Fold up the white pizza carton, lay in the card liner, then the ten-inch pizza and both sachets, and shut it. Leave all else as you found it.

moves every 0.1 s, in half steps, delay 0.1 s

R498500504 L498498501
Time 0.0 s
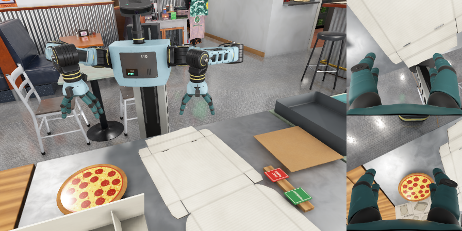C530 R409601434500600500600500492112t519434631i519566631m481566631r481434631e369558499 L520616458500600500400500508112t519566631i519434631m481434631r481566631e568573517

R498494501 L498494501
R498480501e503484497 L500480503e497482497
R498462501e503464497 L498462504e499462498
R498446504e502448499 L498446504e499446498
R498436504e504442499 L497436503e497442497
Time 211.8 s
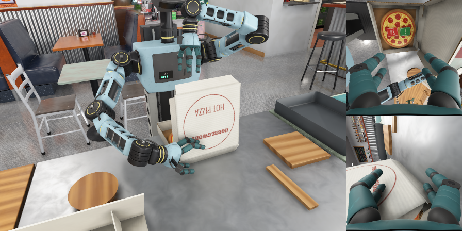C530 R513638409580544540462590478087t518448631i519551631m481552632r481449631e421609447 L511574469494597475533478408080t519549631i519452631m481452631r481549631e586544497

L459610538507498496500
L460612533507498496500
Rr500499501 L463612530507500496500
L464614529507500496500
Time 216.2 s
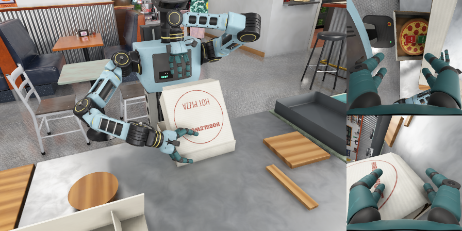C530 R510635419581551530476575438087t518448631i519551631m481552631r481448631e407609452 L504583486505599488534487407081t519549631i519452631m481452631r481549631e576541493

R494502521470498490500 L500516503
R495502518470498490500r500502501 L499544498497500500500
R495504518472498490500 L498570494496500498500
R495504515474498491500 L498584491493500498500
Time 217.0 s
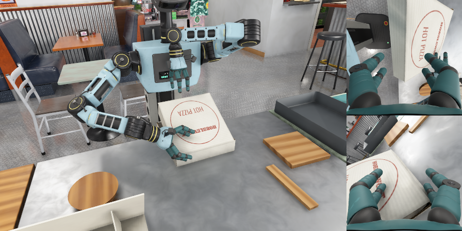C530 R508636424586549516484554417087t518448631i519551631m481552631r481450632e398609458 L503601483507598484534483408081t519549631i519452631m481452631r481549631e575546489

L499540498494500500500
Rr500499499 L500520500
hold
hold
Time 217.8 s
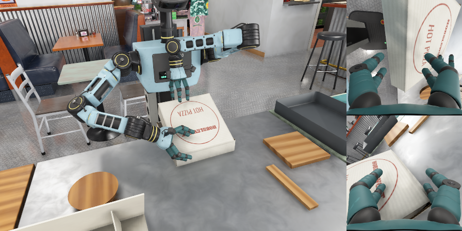C530 R508636424586549515484553417087t518448631i519551631m481552631r481449631e398609459 L502611482507598481534480408081t519549631i519452631m481452631r481549631e574549487

R495498507m500500499 L501554502504502502500
L505544490504500502500
L507538486505500503500
L508534482
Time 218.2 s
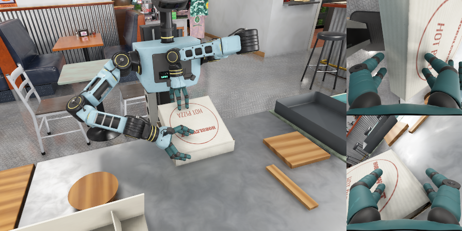C530 R507636424586549515483554417087t518448631i519551631m481552631r481448631e397609459 L502621483507599484533483407081t519549631i519452631m481452631r481549631e573554485

Rm500499500 L510530478m500501500
L512528474i500503500r500499500
Rm500498501 L512524474i500503500m500503500
L512524474m500504500
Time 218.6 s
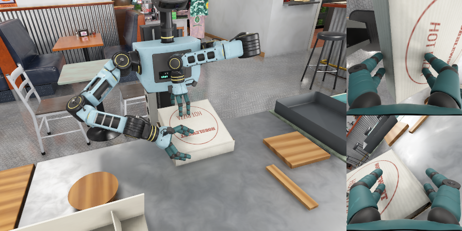C530 R507636424586549515483554417087t518448631i519551631m481552630r481448631e397609459 L503627479506599486533485407083t519549631i519449631m481449631r481549631e575557485

L510522475i500504500
L510524481497500500500m500505501
Rm500498501 L506524489496500498500i500505500m500506501
L503526497493500498500i500506500
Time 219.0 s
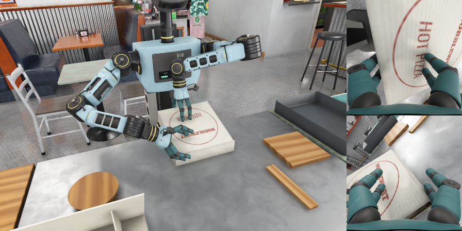C530 R507636424586549515483553417087t518448631i519551631m481553631r481448631e397609459 L505631475506599485533484407084t519549631i519449631m481448630r481549631e576559485

Rm500497501 L501526502493500498500m500507501
Rm500496501 L500524506496500498500i500507501m500507501
Rm500495501 L498520507502500499500m500507501
Rm500494501 L498514513508500503500m500508500
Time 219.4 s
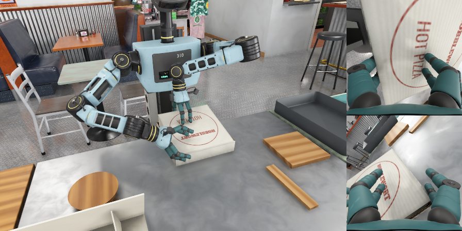C530 R507636424586549515484553417087t518448631i519551631m481554631r481448631e397609459 L505635475507598480532479408083t519549631i519450630m481449631r481549631e574560484

L495510518515500505500
Rm500494501 L494506524519500507500i500506501
L493504525522500507500t500497501
L494508521521500508500t500495501m500506501r500495501
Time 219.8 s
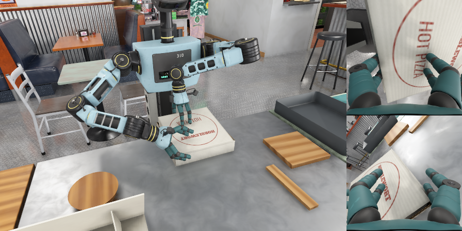C530 R507636424586549515484553417087t518448631i519551631m481551631r481448631e397609459 L504637478506599486533484407084t519552630i519452631m481452631r481553630e574562483

L496510511521498508500i500504500m500505501r500494501
L500514506519500507500i500500499r500495501
Rm500499500 L501512504517500507500t500498500i500497499m500501500
L501510504t500499500i500496500m500496500r500498500
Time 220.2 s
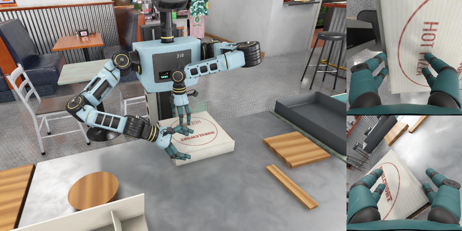C530 R507636424586549515483553417087t518448631i519551631m481549632r481448631e397609459 L503639480502600498533497406076t519548631i519456631m481457632r481548631e577566483

Lt500501500m500495500
Rm500500499 L500504503i500498500m500494499
Lt500502500m500495499
Rm500501500 Lm500498500
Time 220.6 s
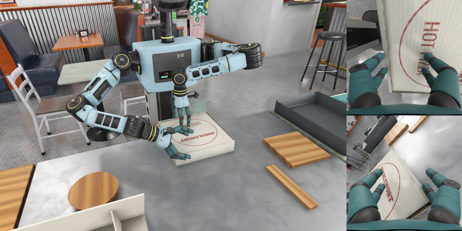C530 R507636424586549515483553417087t518448631i519551631m481550631r481448631e397608459 L503640480500600502533502406079t519548631i519452631m481453631r481548631e578568484

L501502502
Lr500499500
hold
R496486490 L501502504495500497500
R489462470m500501500 L500504506481500493500t500502499
R473438457 L498506510470500490500
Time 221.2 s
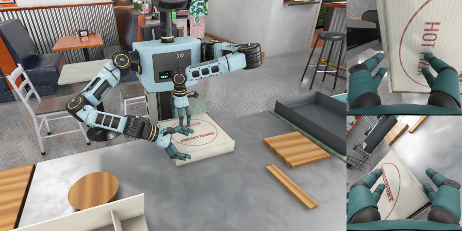C530 R507635424586549515483554417087t518448631i519551631m481551631r481448631e397608459 L503640480500600501533501406080t519548631i519452631m481451631r481548631e577567483

R453428464 L498504513463500488500r500501500
R436426476 L500504503467500489500t500499500m500502500
R426428485 L507502486478500493500
R423430491 L512500471m500503500
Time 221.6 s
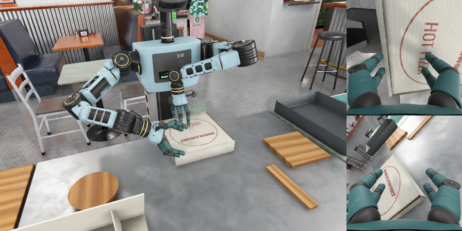C530 R500624417586549514483554417087t518448631i519551631m481552631r481448631e394604458 L503641481507598482533481408083t519550630i519450631m481450631r481548631e571563481

R422432494 L517500461
R429438495 L518500460i500502501m500503500
R442450498 L517500459m500503500
R462466499 L513496470i500503501
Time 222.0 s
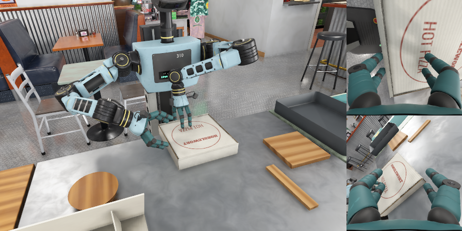C530 R487613416586549514483553417087t518448631i519551631m481552631r481448631e386596462 L505641475508597478533476409082t519549631i519450631m481451631r481548631e573563482

L508486485i500503500
L504464499
R500498503 L505432503m500502500e510464515
L518414503e528456526
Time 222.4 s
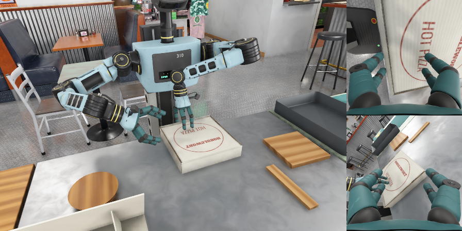C530 R482608415586549514483554417087t518448631i519551631m481552631r481448631e384593464 L507639471508597478533476409081t519549631i519451631m481452631r481548631e575562483

L542414503i500499500m500499500e551458540
L566426503
L588438503
L596446503
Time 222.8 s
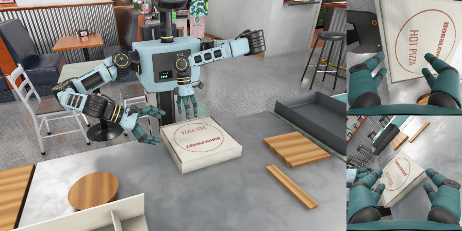C530 R481608415586549514483554417087t518448631i519551631m481552631r481448631e384593464 L512624471508597477533476409080t519549631i519452631m481452631r481548631e583555490

L600450502502500499500
L600452502
L599454504
L591458503
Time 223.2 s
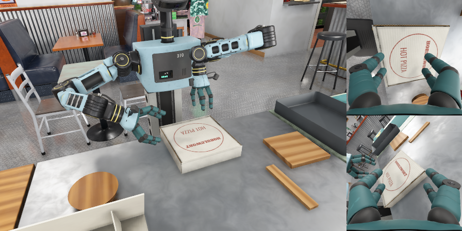C530 R482608415586549514483554417087t518448631i519551631m481552631r481448631e384593464 L529615471508597477532476408081t519549631i519452631m481452631r481548631e598554504

L572466503
L549478502
hold
hold
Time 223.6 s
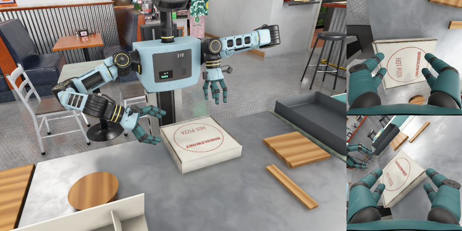C530 R482608415586549514483554417087t518448631i519551631m481552631r481448631e384593464 L542609471508597478532476408081t519549631i519452631m481452631r481548631e607556517

hold
hold
hold
hold
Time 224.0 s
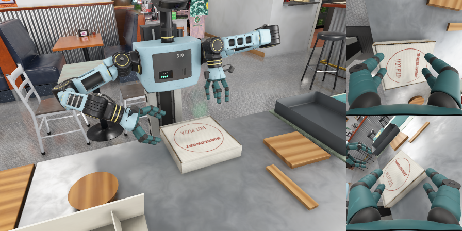C530 R482608415586549514483554417087t518448631i519551631m481552631r481448631e384593464 L543609471508597478532476408081t519549631i519452631m481452631r481548631e607556517

hold
hold
hold
hold
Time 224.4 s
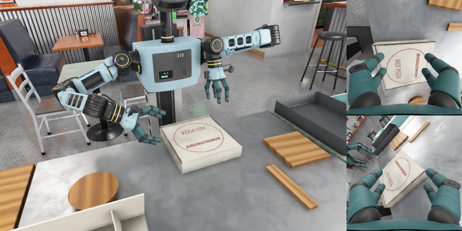C530 R482608415586549514483554417087t518448631i519551631m481552631r481448631e384593464 L544609471508597478532476408081t519549631i519452631m481452631r481548631e607556517

hold
hold
hold
hold
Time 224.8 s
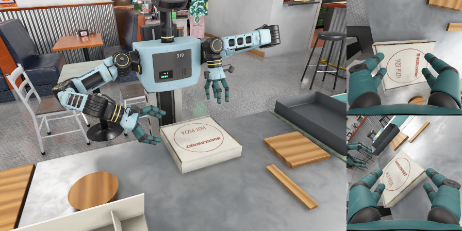C530 R482608415586549514483554417087t518448631i519551631m481552631r481448631e384593464 L544609471508597478532476408081t519549631i519452631m481452631r481548631e607556517

done
